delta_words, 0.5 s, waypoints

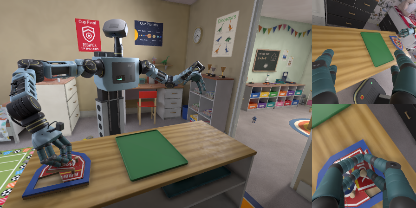R -324 361 447, 49 87 -8, -16 0 -99, 0, tips 19 -6 130, 19 7 130, -19 11 131, -19 -14 131. L 263 169 977, -26 53 -81, -90 -44 0, 112, tips 19 66 131, 19 -66 131, -19 -66 131, -19 66 131. Base. Camera 1241, 1 30 96, 100 -3 0

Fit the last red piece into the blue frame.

R left 46 down 36 near 14 ccw 11t500503499i500497498m500494498r500507497 L right 0 B500500500
